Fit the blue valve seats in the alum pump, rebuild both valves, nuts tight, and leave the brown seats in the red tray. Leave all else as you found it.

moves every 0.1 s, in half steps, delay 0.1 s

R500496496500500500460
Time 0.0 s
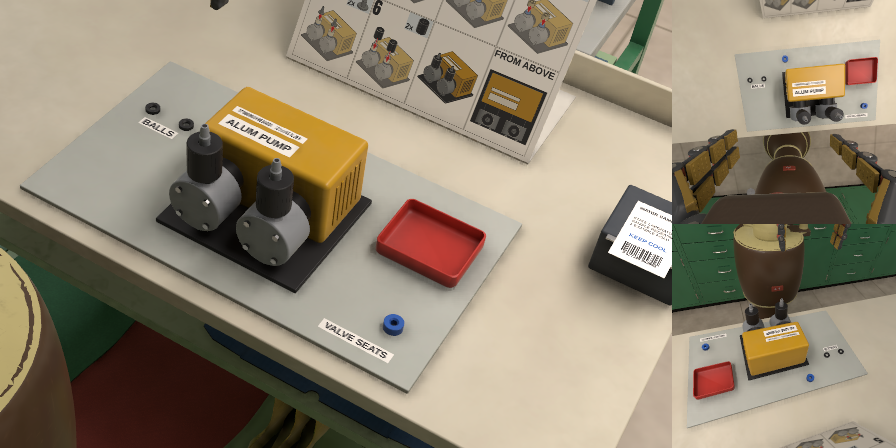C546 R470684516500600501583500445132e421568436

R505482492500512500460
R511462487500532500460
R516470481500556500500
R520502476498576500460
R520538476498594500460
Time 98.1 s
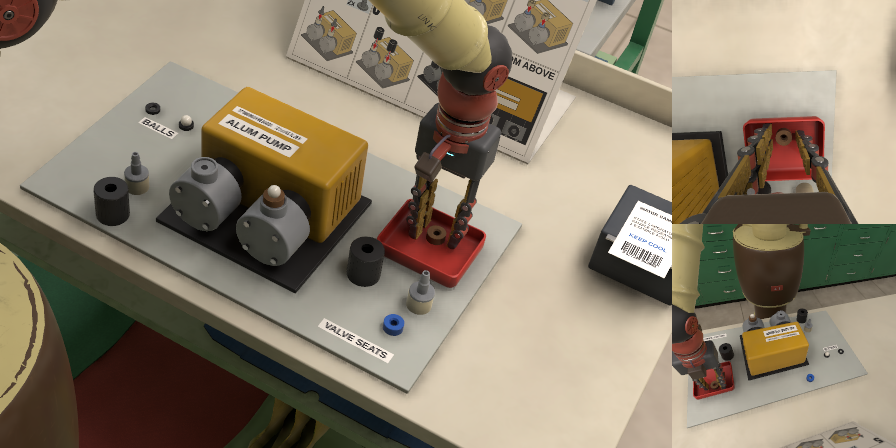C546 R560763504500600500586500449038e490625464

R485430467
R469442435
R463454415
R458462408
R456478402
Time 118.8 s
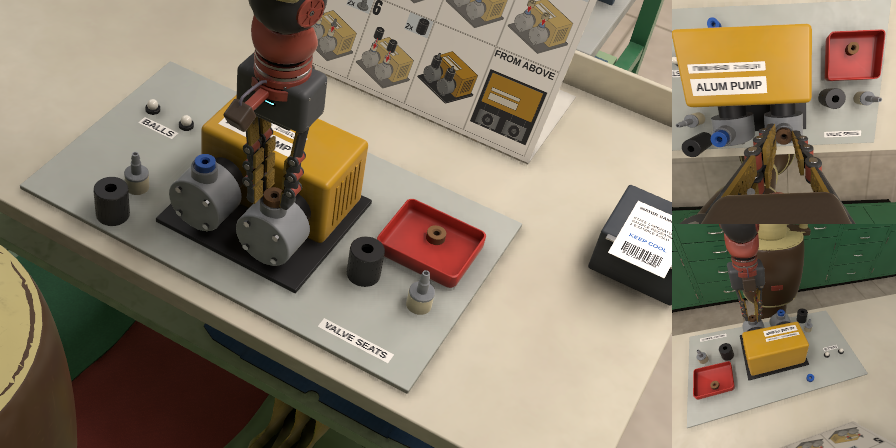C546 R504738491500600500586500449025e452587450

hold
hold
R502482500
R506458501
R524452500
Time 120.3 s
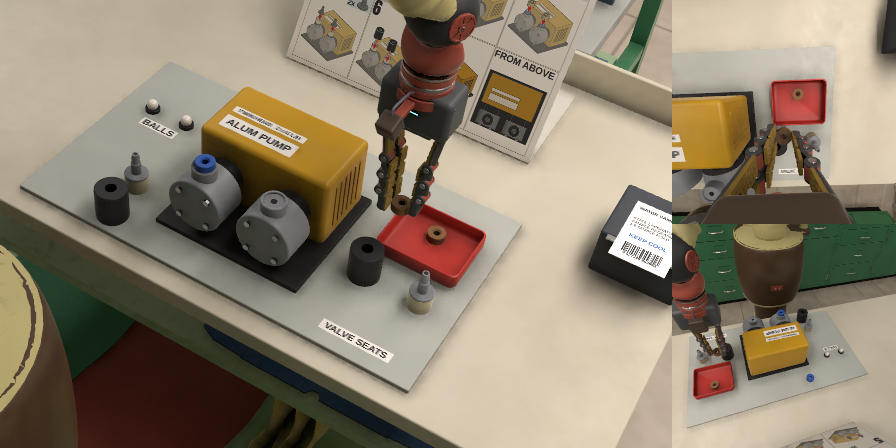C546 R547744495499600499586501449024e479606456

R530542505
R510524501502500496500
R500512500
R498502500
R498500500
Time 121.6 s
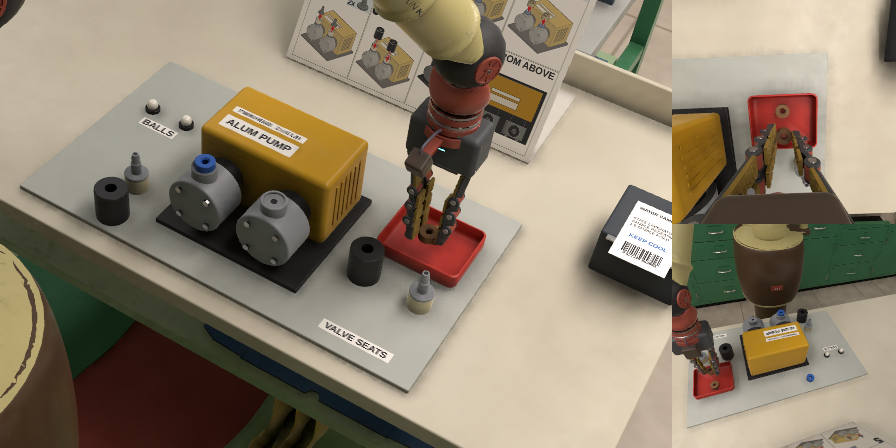C546 R555755497500600500586500449024e486616459

hold
hold
R498520500
R500540500
R498542500
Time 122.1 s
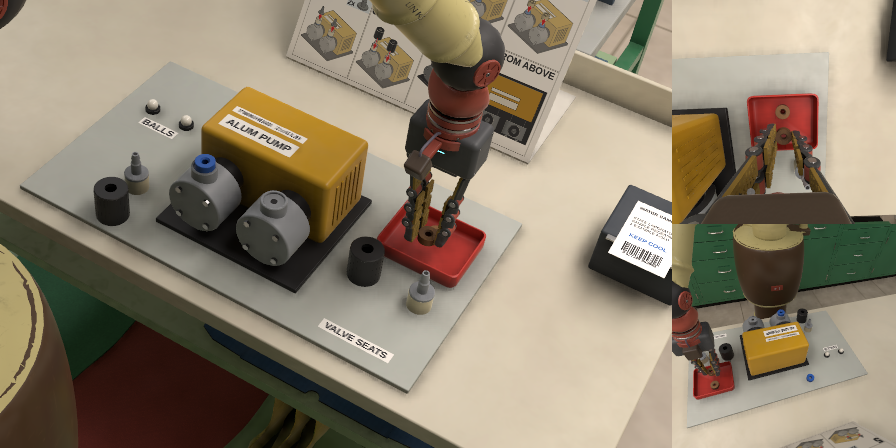C546 R555760497500600500586500449024e488619459

R498524500
R496510500
R496502498
R496500498
hold
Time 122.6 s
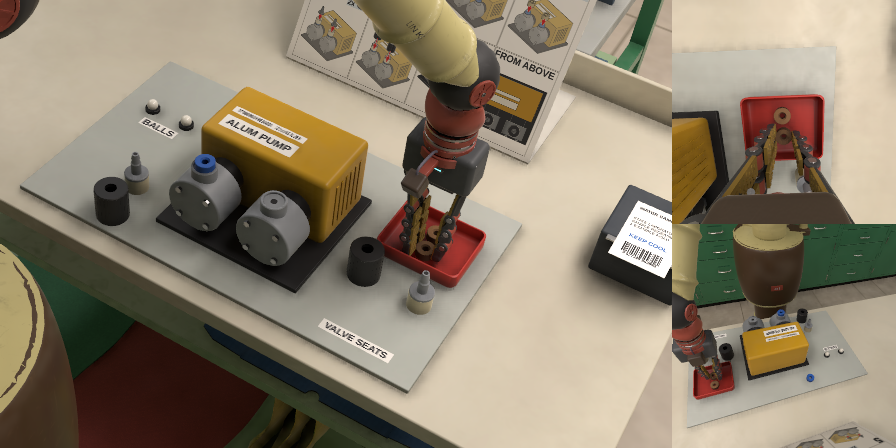C546 R556764497500600500586500449024e489621460

hold
R496500500500500500514
hold
hold
hold
hold
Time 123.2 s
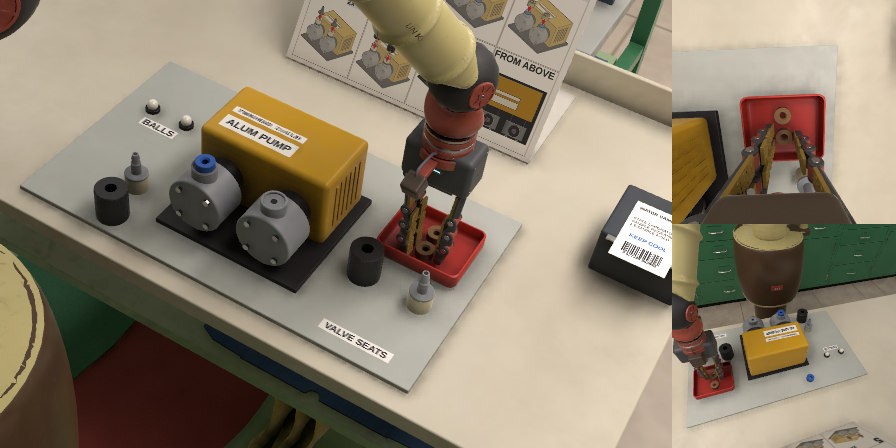C546 R555764497500600500586500449034e489622460

hold
hold
hold
R498466500
R494436503
R482412519
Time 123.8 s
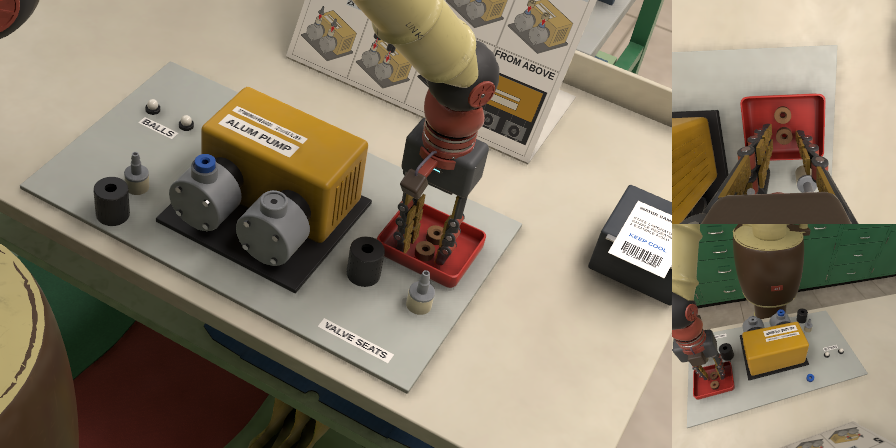C546 R555762497500600500586500449038e488620460

R465406533
R460400543
R460406545
R458430549
R451460554
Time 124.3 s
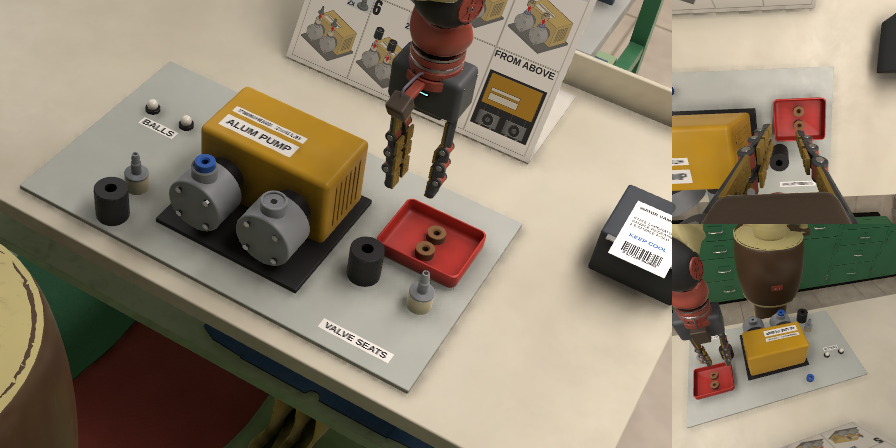C546 R547737506501600500586499449038e475603460

R436484567
R425492580
R420496586
R420496586
R421496584
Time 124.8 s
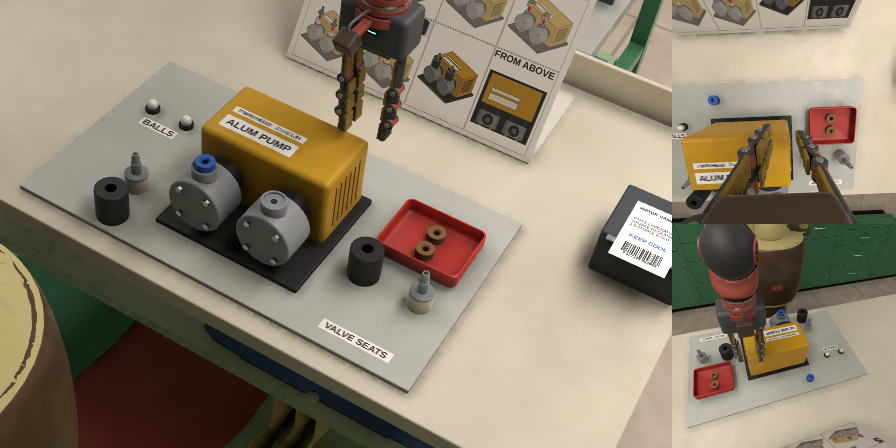C546 R529734526501600500586499449038e465602470

R423498582
R432504572
R443516561
R454546550
R458574545
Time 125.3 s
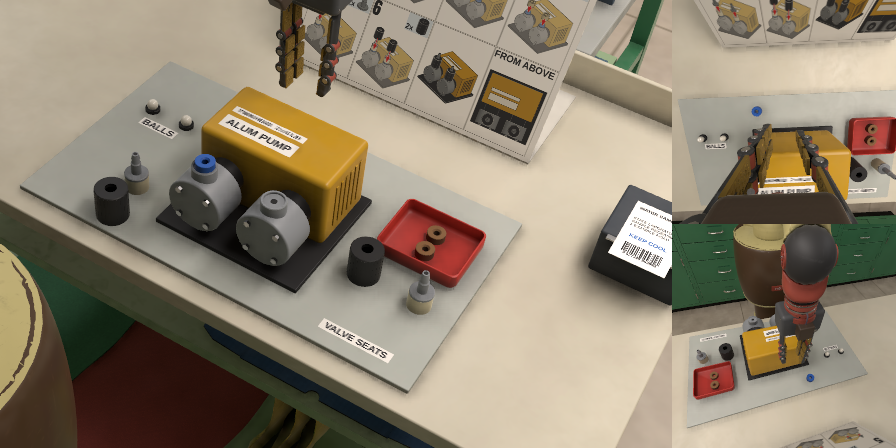C546 R511737546500600500586499449038e458606481

R460590541
R465584539
R474564526
R485540513
R494520501
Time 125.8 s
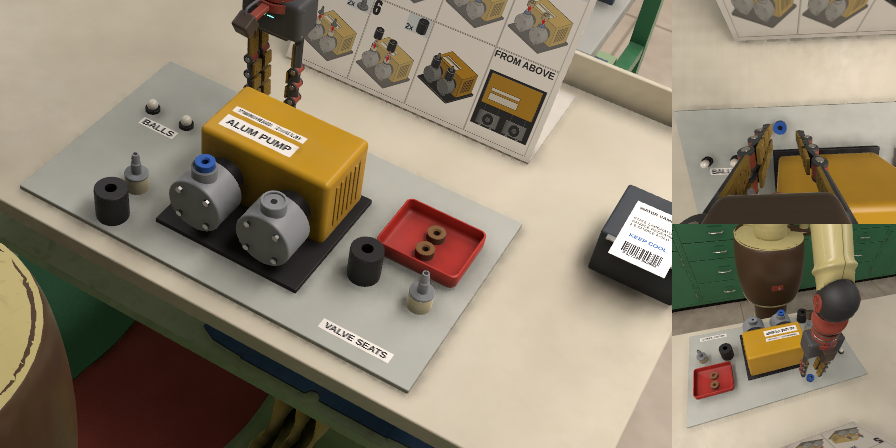C546 R502756556500600499586500449038e458617490

R498512498
hold
hold
hold
hold
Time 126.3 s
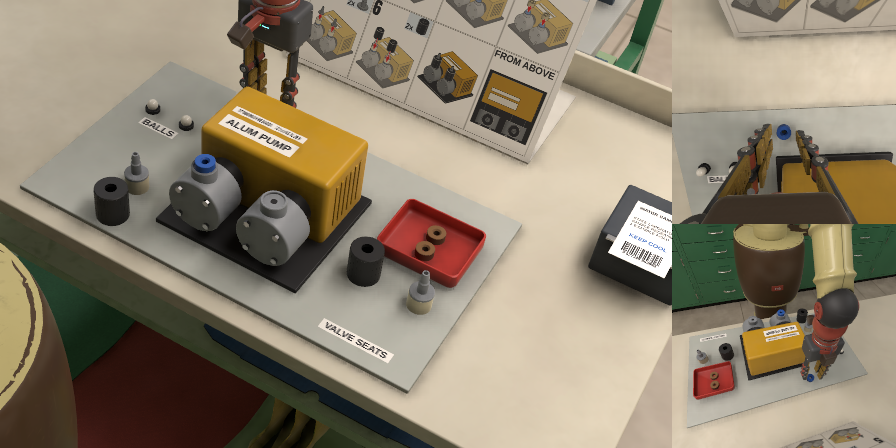C546 R501760557500600500586500449038e459619492

hold
R500498496
R503498494
hold
R502496496
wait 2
R500510500
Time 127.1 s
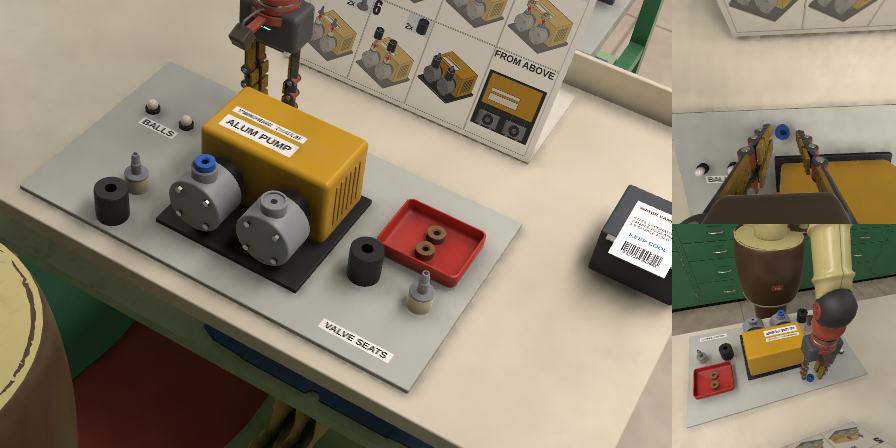C546 R502760556500600500586500449038e459619492

R500522500
R498522500
R500512500
R500502498
hold
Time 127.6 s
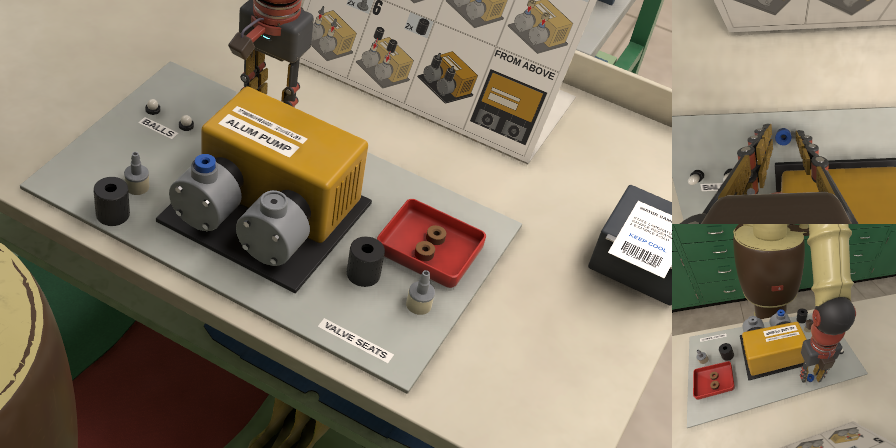C546 R502765557500600500586500449038e460622493

hold
hold
hold
R500498498500500500477
hold
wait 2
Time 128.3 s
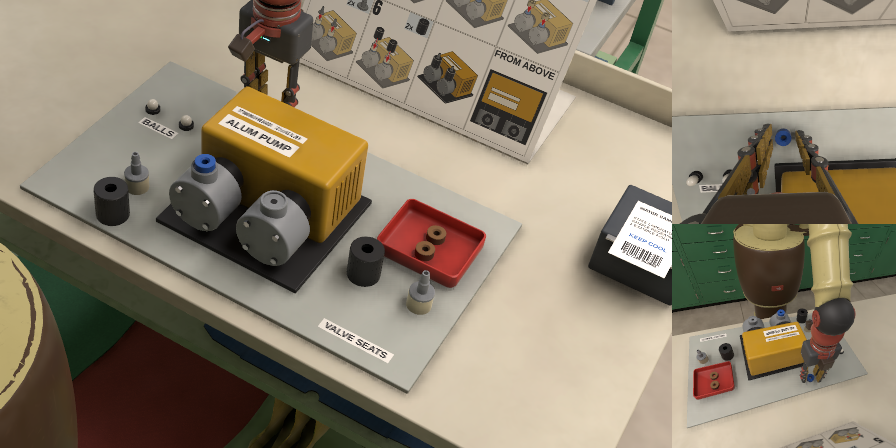C546 R502765557500600500586500449032e460623493

hold
hold
hold
hold
hold
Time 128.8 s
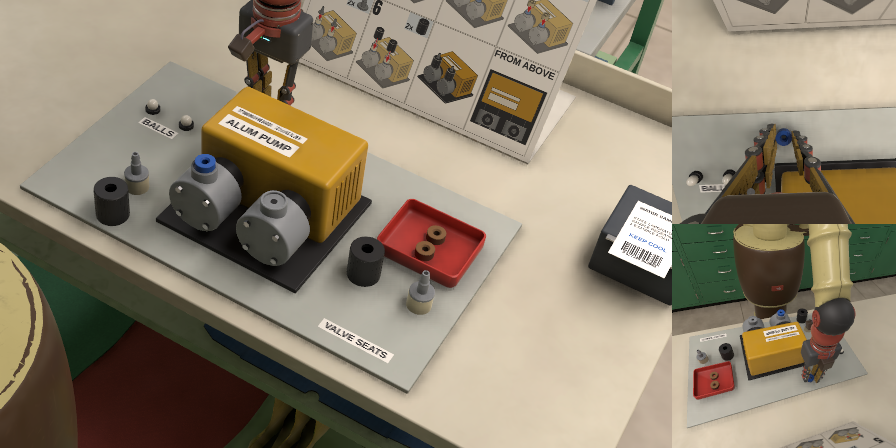C546 R502765557500600500586500449024e460623493

hold
R501480494
R501450492
R501418488
R500396482
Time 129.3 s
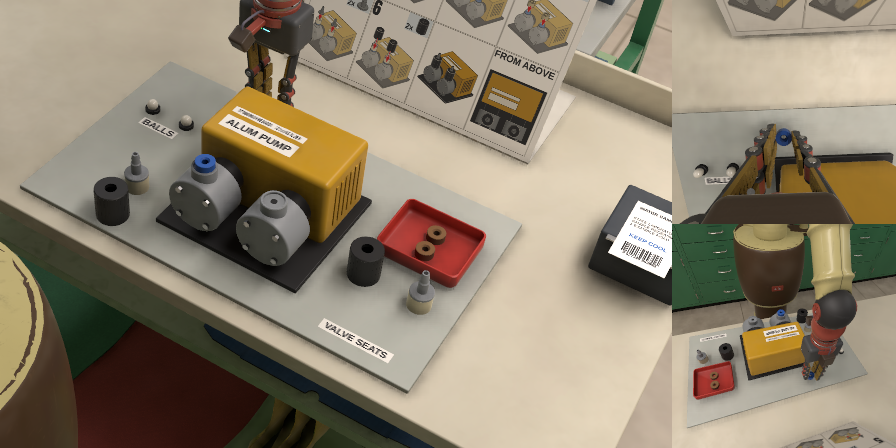C546 R502759556500600500586500449024e459619491

R502390480
R502394482
R503416466
R505446436
R506472406
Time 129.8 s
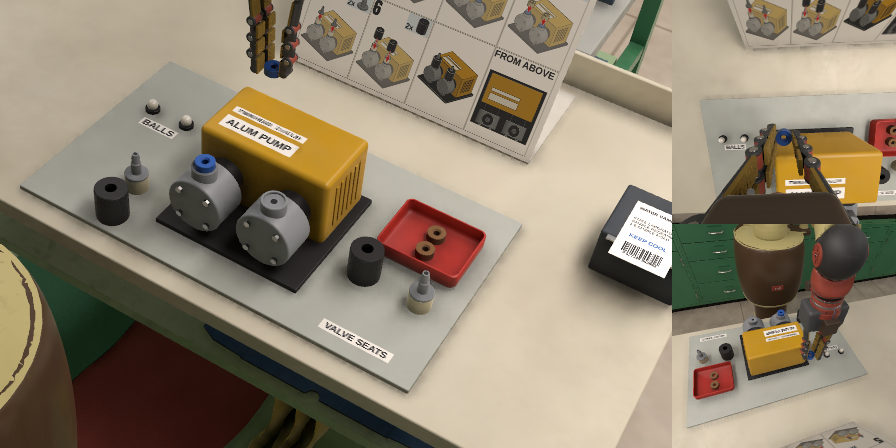C546 R502733547500600501586500449024e453600478

R505482390
R504486384
R504488382
R504490384
R504490384
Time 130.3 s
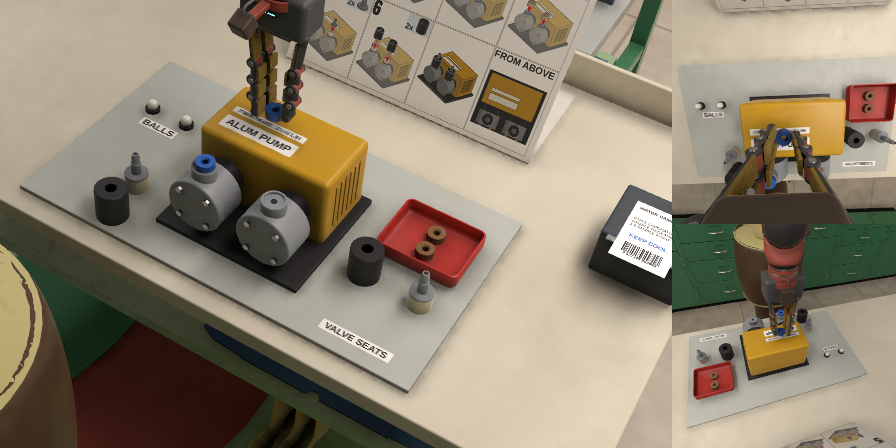C546 R503730517500600501586500449024e451589460

R506490386
R503492390
R504502410
R501518442
R500526472
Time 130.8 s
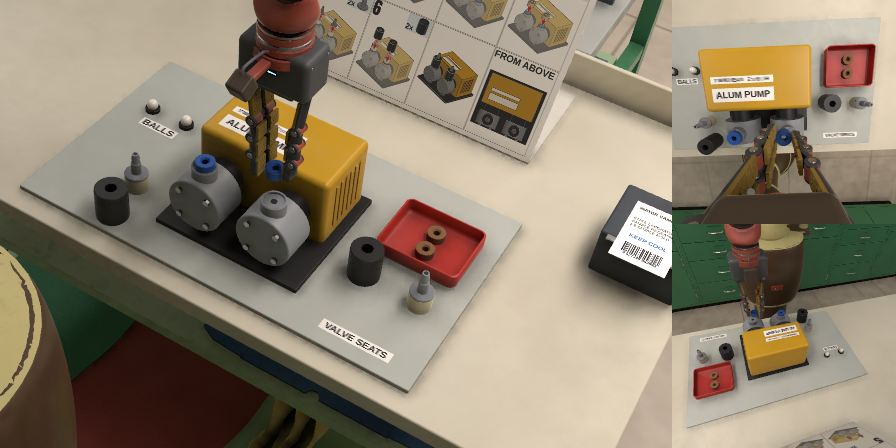C546 R505730493500600501586500449024e449584449

R501520492
R500510498
R498502498
hold
hold
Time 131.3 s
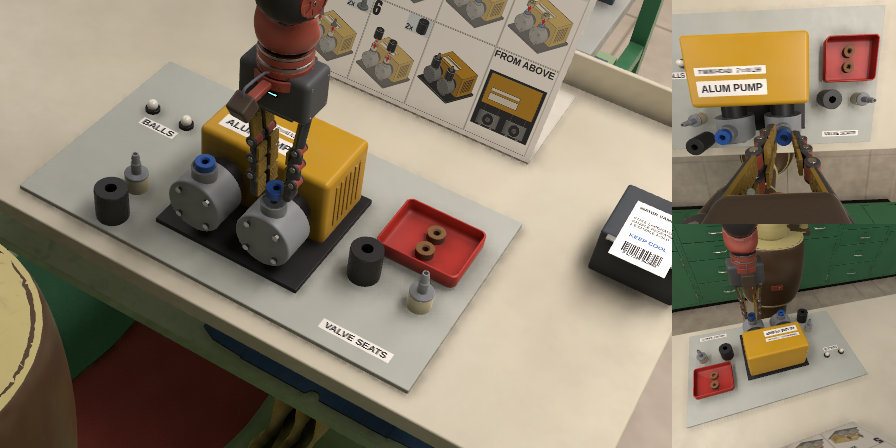C546 R505734491500600500586500449024e451586449

hold
hold
hold
hold
R496496500
hold
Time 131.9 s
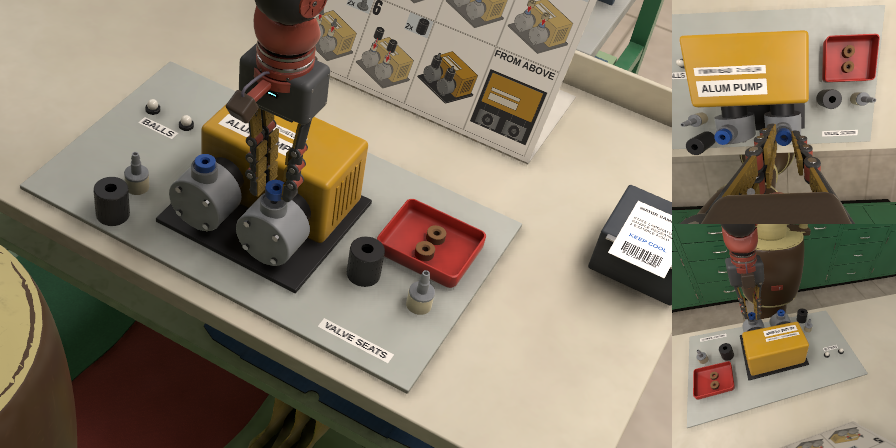C546 R505735491500600500586500449024e451586449

hold
hold
R498510498
R498520498
R496518498
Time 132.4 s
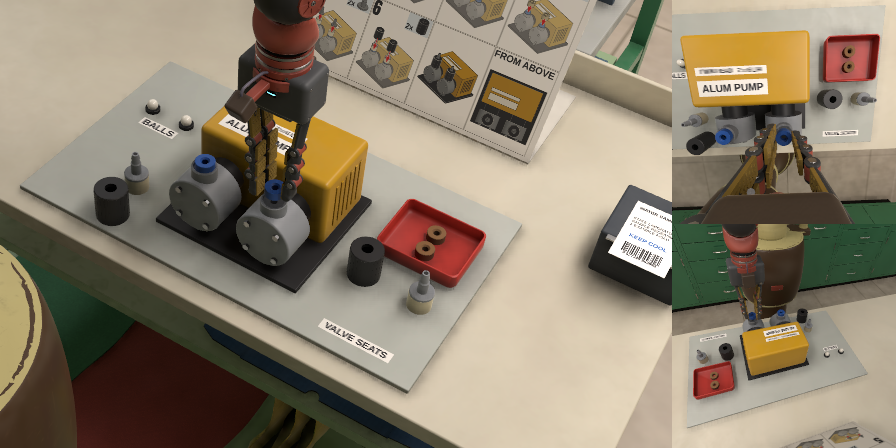C546 R505735491500600500586500449024e451586449

R498506500
R498500498
hold
hold
R498500498500500500514
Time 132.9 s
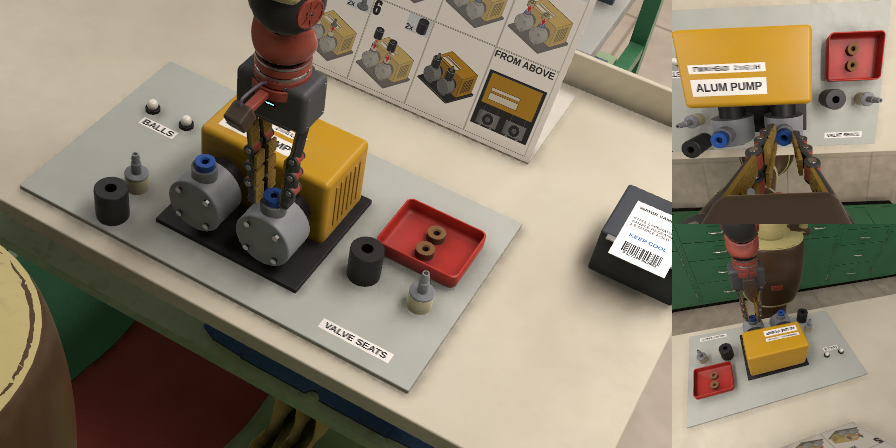C546 R505738491500600500586500449024e452587450

hold
hold
hold
hold
hold
hold
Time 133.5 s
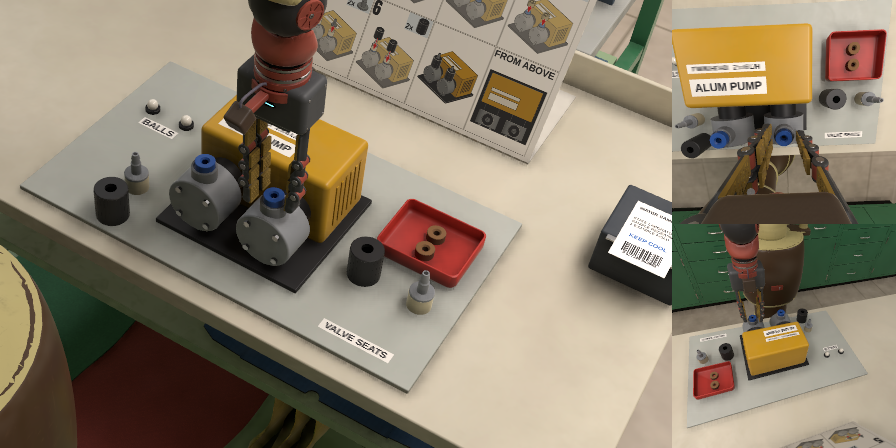C546 R504738491500600500586500449038e452588450

hold
R498470502
R493448511
R479452538
R462476565
R454494588
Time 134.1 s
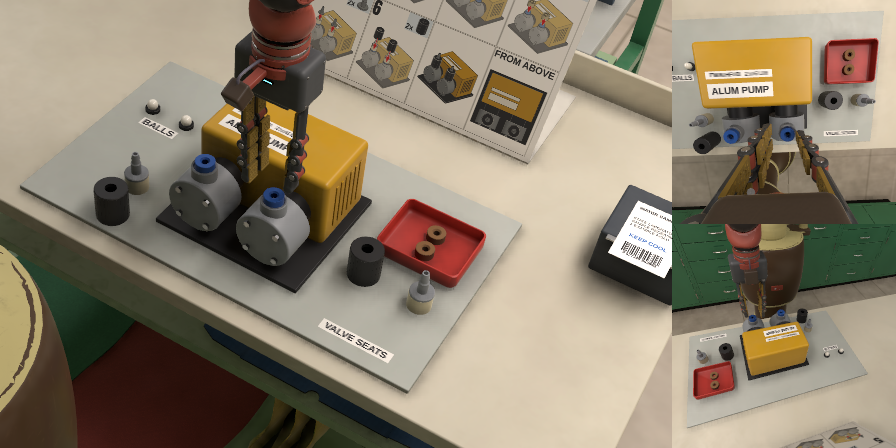C546 R501731496500600500586500449038e447584451

R449504600
R445506602
R445504600
R445504598
R445506598
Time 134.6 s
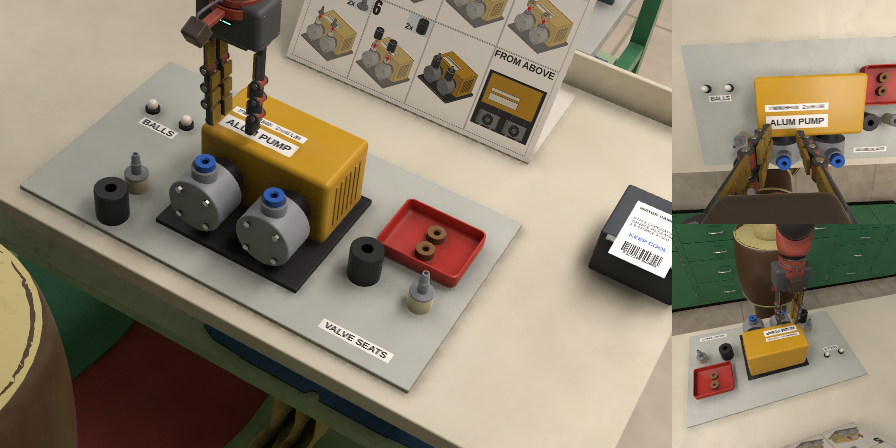C546 R488732523501600499586499449038e443589465

R447506598
R450508594
R461524575
R473544552
R481572536
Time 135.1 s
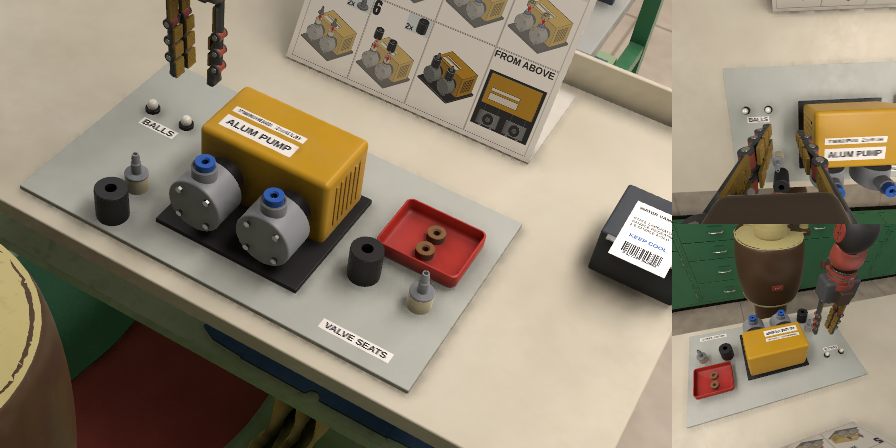C546 R475737547500600499586499449038e440597480

R483588531
R486582523
R491560515
R496534506
R498518500
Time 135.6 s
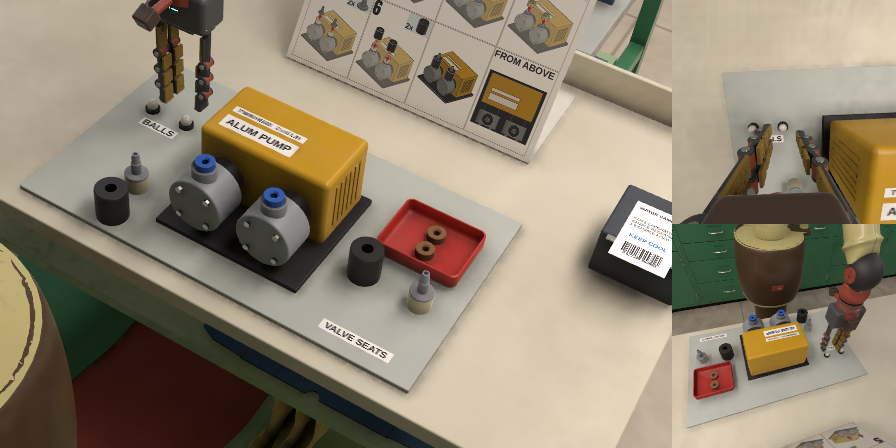C546 R471755554500600499586500449038e442608490

R500506498
hold
R502498498
hold
hold
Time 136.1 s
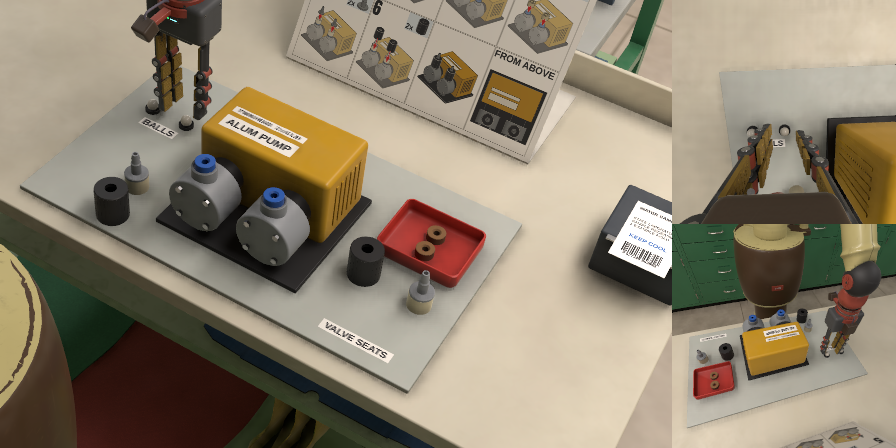C546 R471758554500600500586500449038e443610491

hold
hold
hold
R502496496
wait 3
R500512496500500500490
R502528496
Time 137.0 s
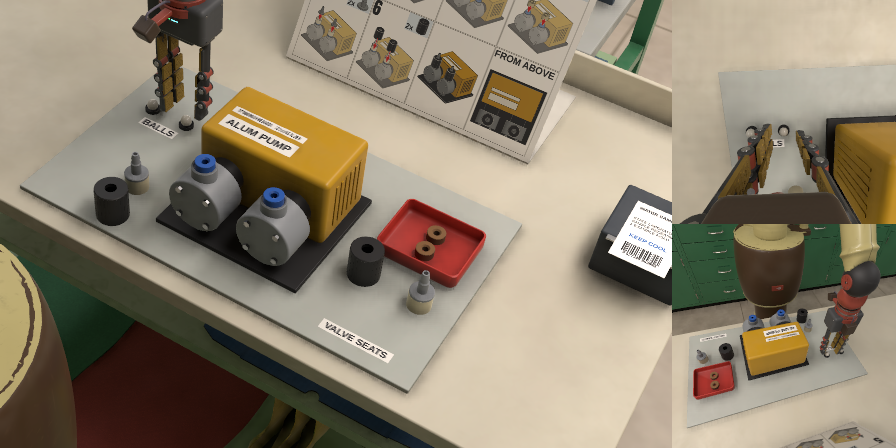C546 R471758554500600500586500449038e443610491

R502528496
R500516496
R498504496
R498500496
hold
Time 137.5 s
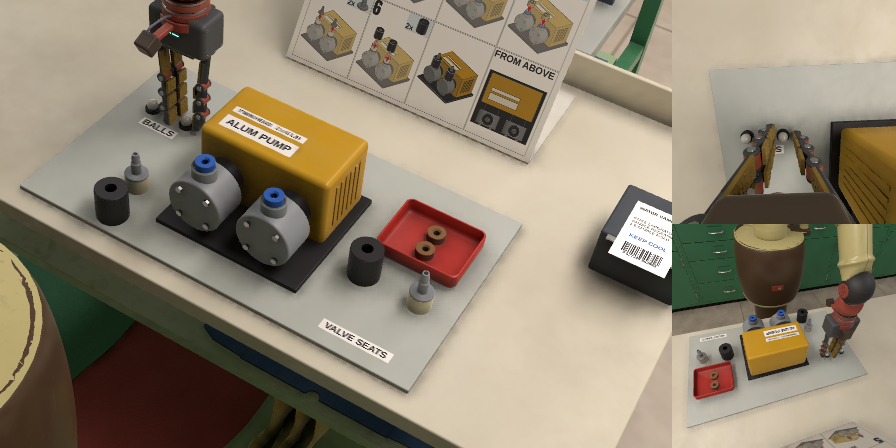C546 R472764554500600500586500449028e444614493

hold
R500498498500500500480
hold
hold
hold
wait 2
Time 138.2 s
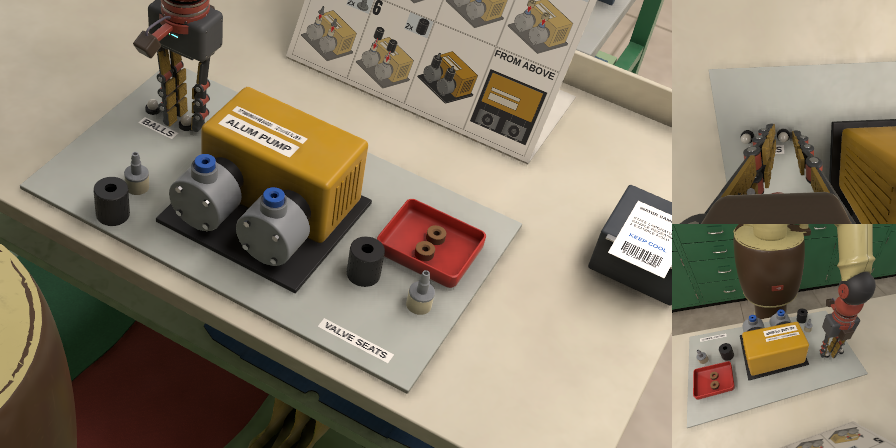C546 R472764554500600500586500449025e444614493

hold
hold
hold
hold
R503480492
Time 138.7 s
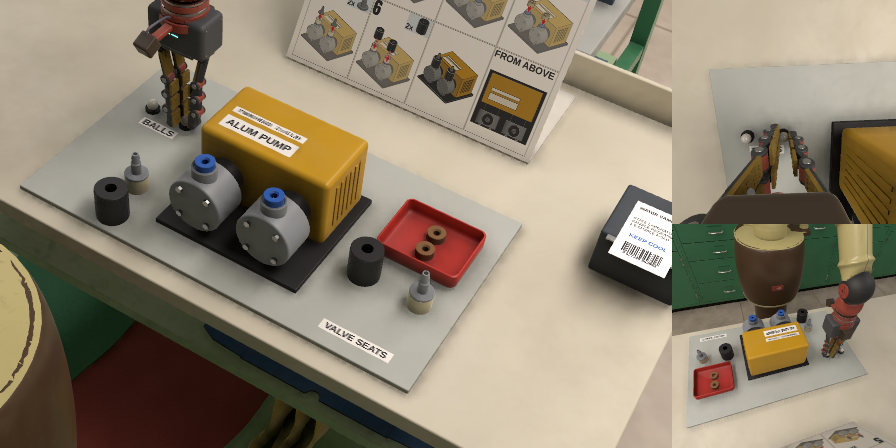C546 R471764554500600500586500449014e444614493

R503454484
R506424472
R510406457
R513398447
R513400443
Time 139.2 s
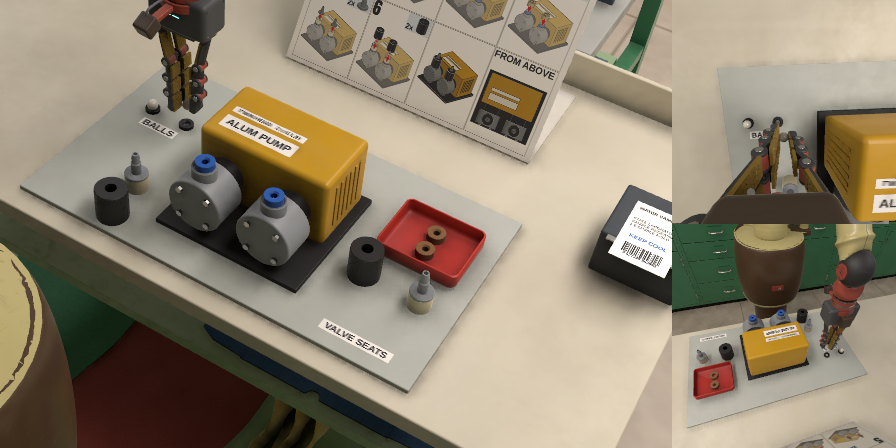C546 R473751549500600501586500449013e442603485

R513416439
R516440431
R519460415
R523470398
R524474390
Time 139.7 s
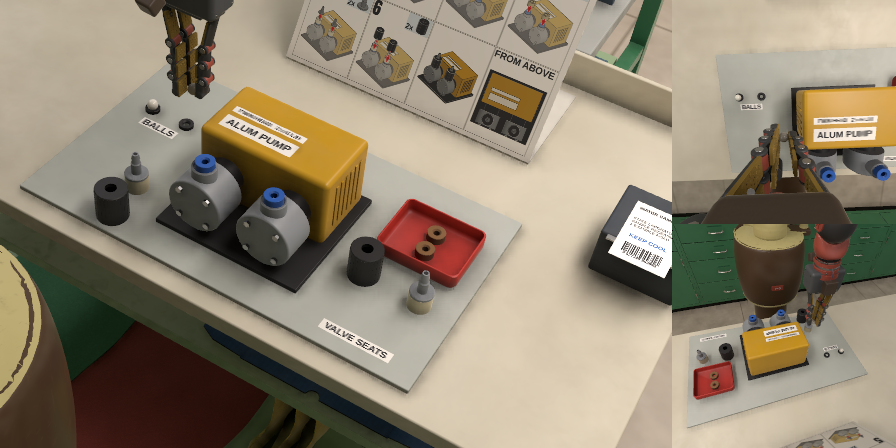C546 R477732529500600501586500449013e439586463

R524474390
R520488407
R514510433
R507524460
R503522484
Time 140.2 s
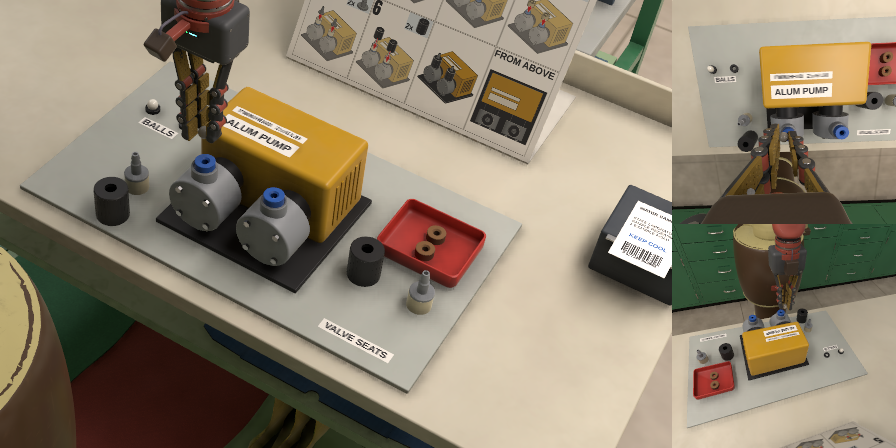C546 R482729506500600501586500449013e438582452

R501514494
R498506496
hold
hold
hold
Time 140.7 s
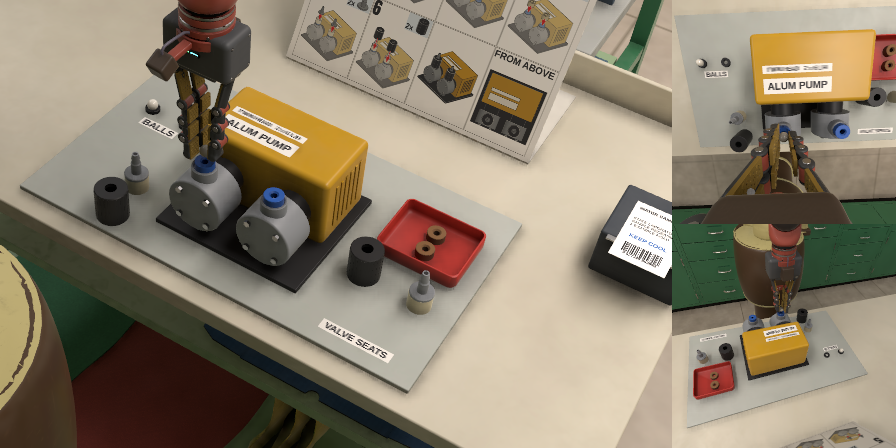C546 R482733504500600500586500449013e440583453

hold
hold
hold
R498504496
R499512494
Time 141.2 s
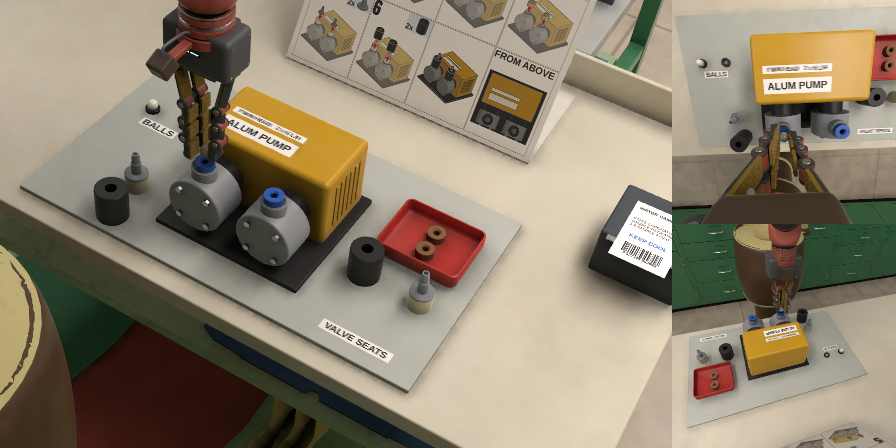C546 R483733504500600500586500449013e440583453

R498512496
R500504498
hold
hold
R498496498500500500514
hold
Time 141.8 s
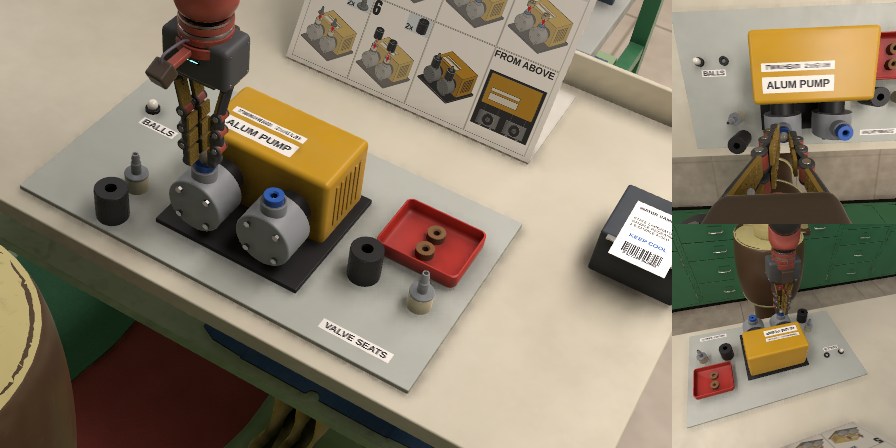C546 R482736504500600500586500449013e441584454

R500498498
hold
hold
hold
hold
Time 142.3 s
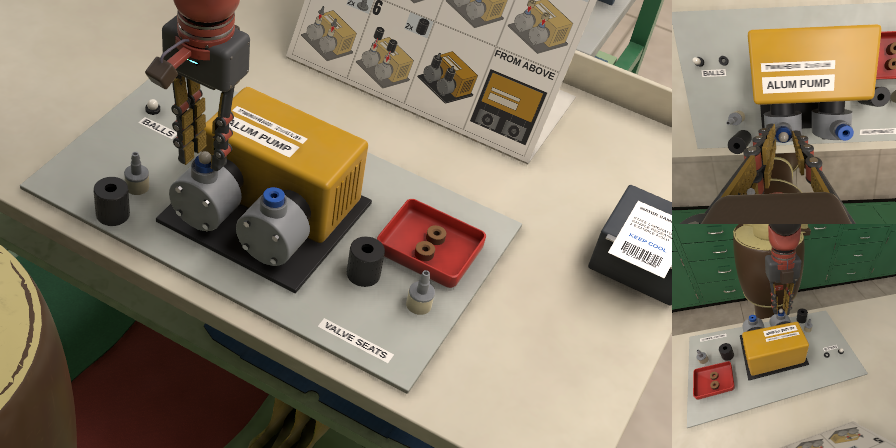C546 R482736504500600500586500449028e441584454

hold
R498470500
R495446508
R487452531
R475480556
R467506585
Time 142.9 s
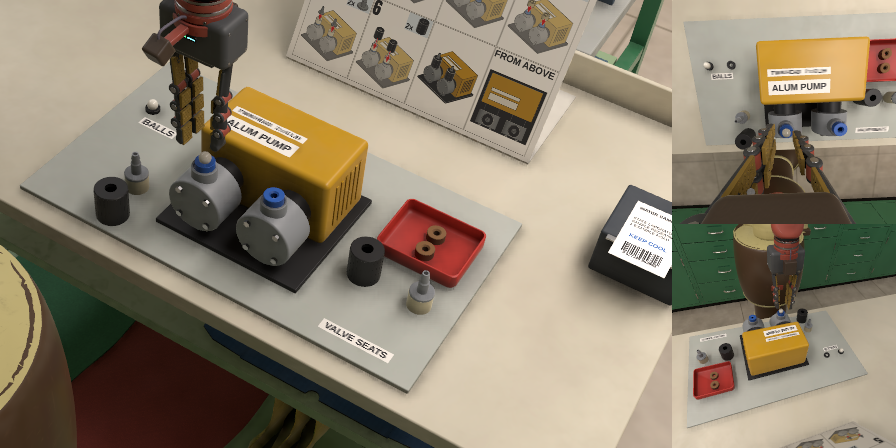C546 R481728507500600500586500449028e437581452

R461522599
R457528601
R457530599
R460540591
R462554587
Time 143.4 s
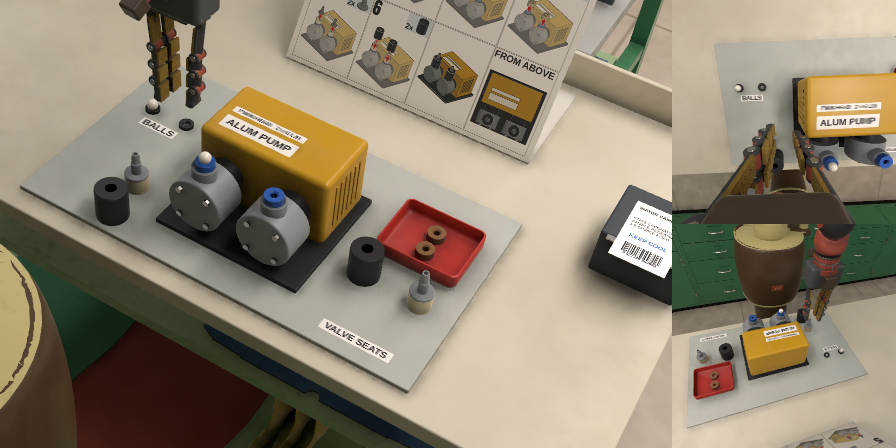C546 R471734532500600499586499449028e437589469

R465562585
R465564585
R467558577
R472552566
R482540543
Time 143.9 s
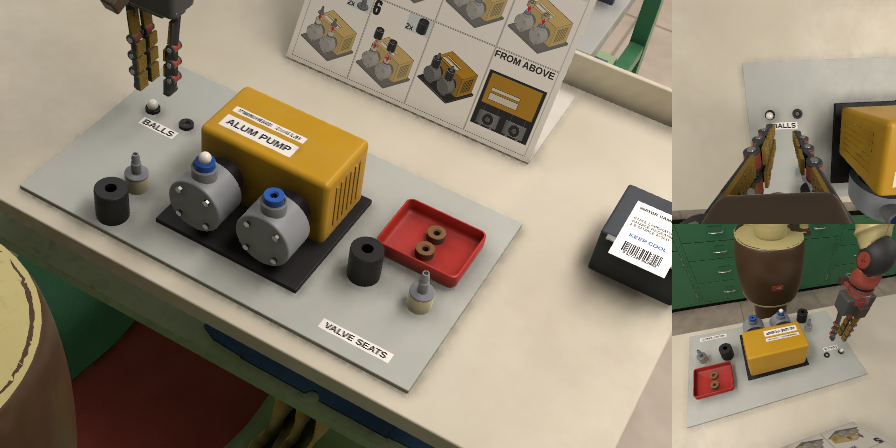C546 R460751558500600498586499449028e435607492

R492530517
R498518502
R500510496
hold
hold
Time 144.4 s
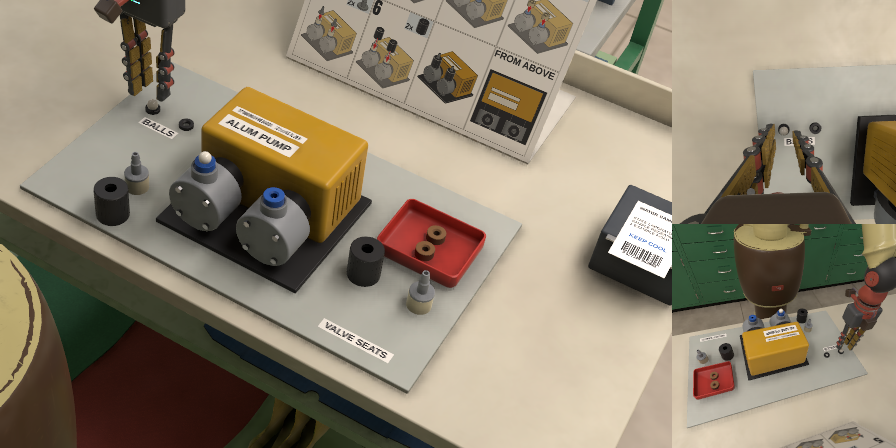C546 R458758562500600499586500449028e436611495

hold
R500514498
R500528496
R500528496
R502514498
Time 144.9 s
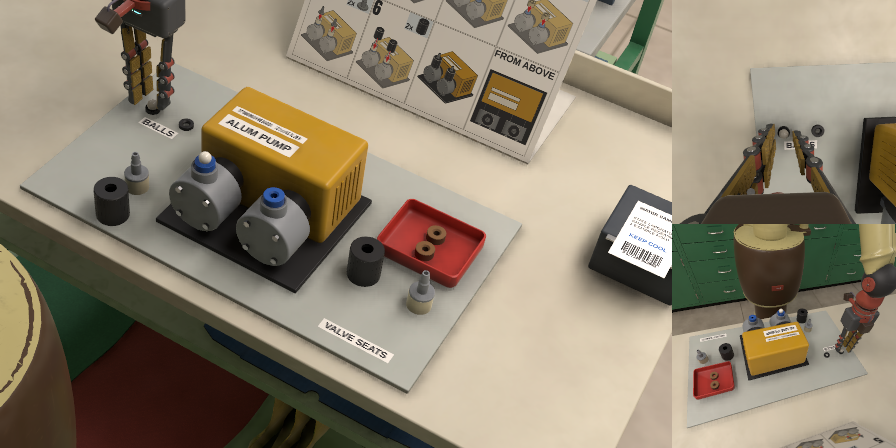C546 R458763562500600499586500449028e436614497

R500506496
hold
hold
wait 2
R500496498502500500480
hold
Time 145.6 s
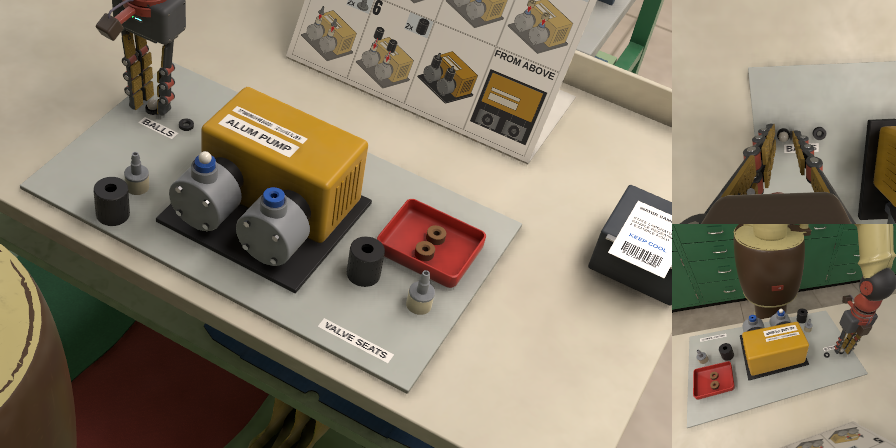C546 R458764562500600500586500449028e436615497

hold
hold
hold
hold
hold
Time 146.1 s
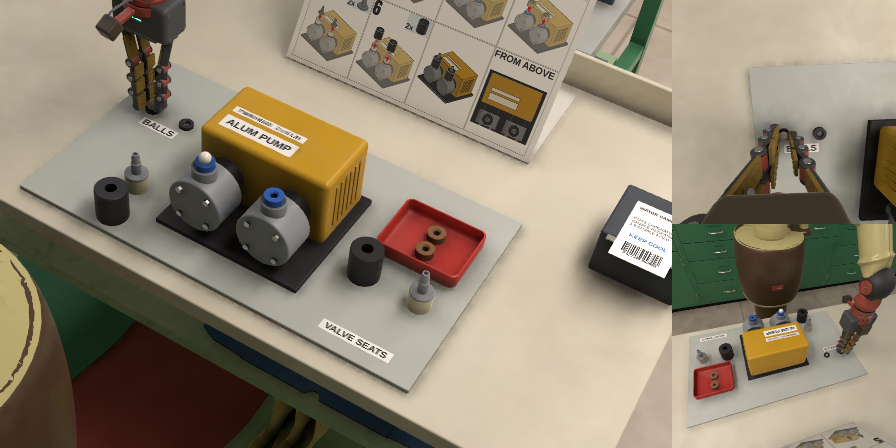C546 R458764562500600500586500449014e436615497

hold
hold
hold
R503484494
R509460487
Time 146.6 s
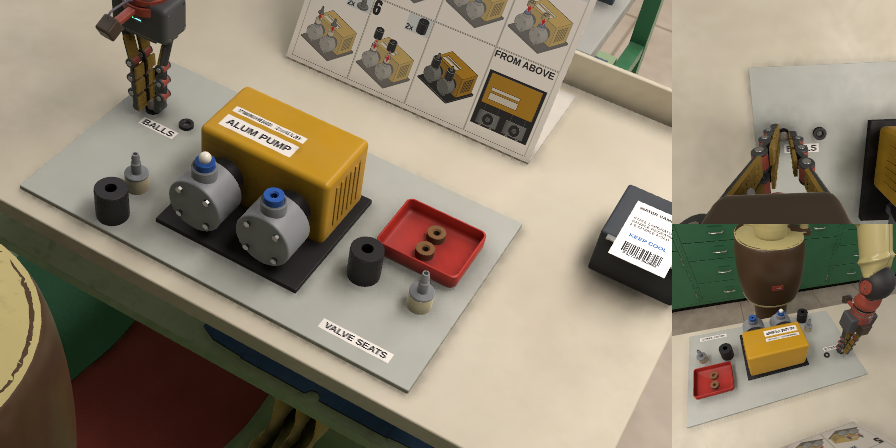C546 R458764562500600500586500449013e436615497

R521436468
R533422445
R542418429
R547418426
R546422428
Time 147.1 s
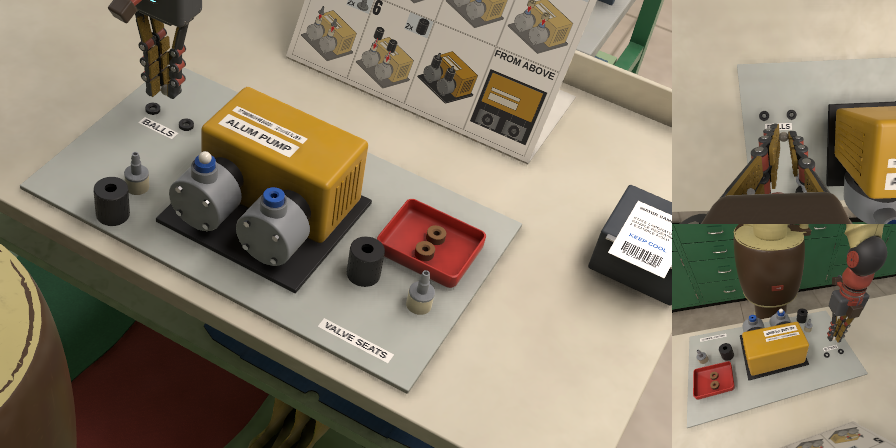C546 R466747550500600502586501449013e438602485

R544428432
R548442428
R555462416
R560478405
R563482401
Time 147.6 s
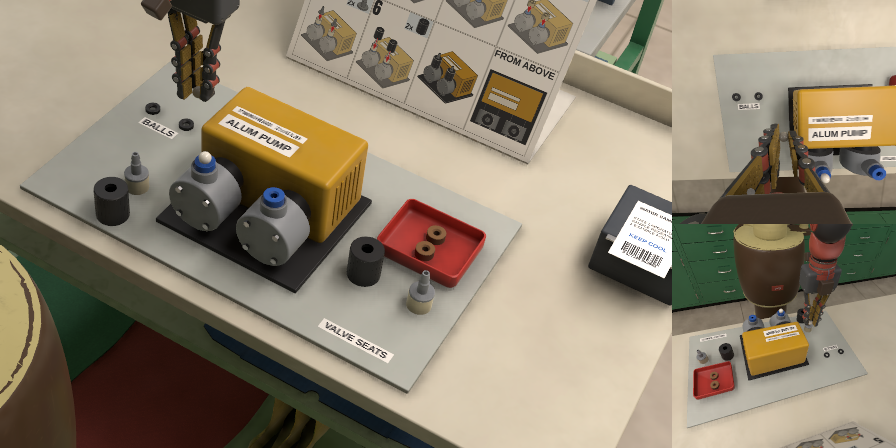C546 R479732530500600501586501449013e440589468

R563482401
R563484401
R563486401
R563486401
R556496410
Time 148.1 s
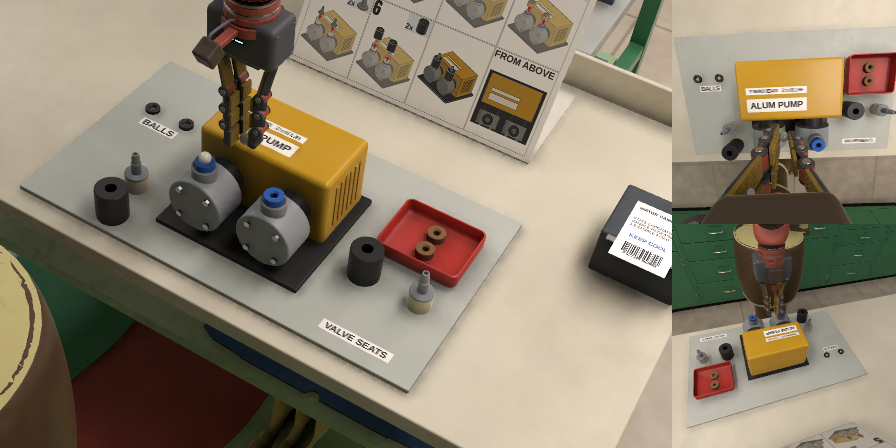C546 R496728504500600502586501449013e444584453

R544510430
R528520454
R512522479
R503516494
R498508498
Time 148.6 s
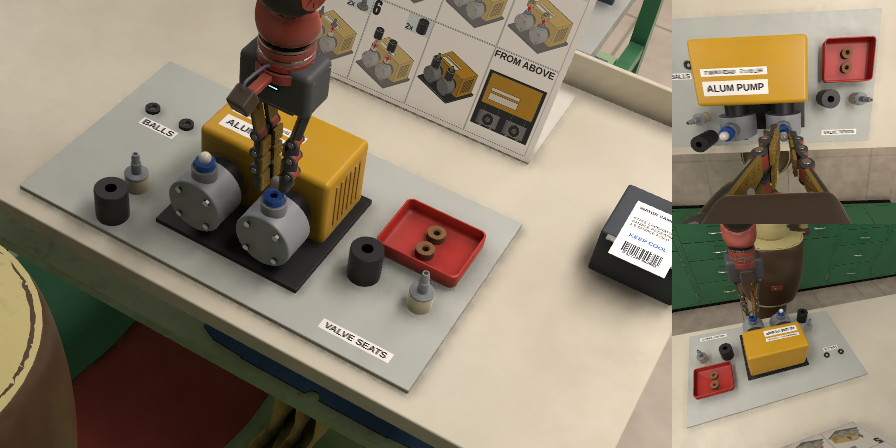C546 R505732491500600501586500449013e450585448

R496502500500500500500
hold
R498498498
hold
hold
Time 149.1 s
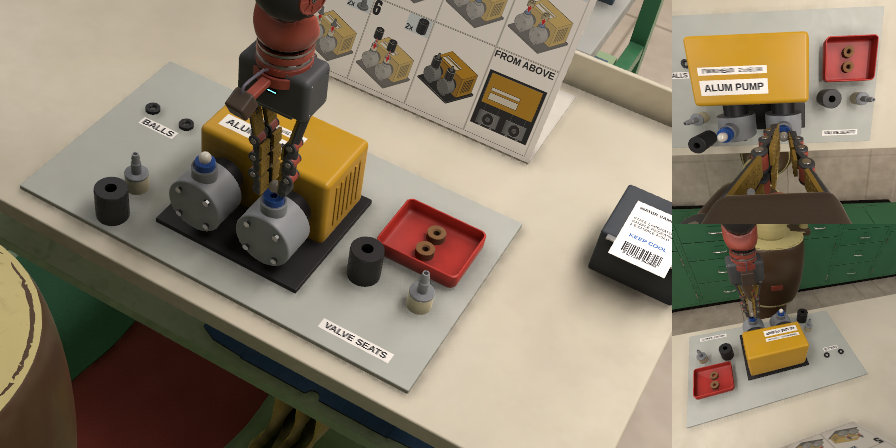C546 R505733491500600500586500449013e450585448

hold
hold
R498498500
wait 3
R496504498
R496510498
R498510498
R500504500
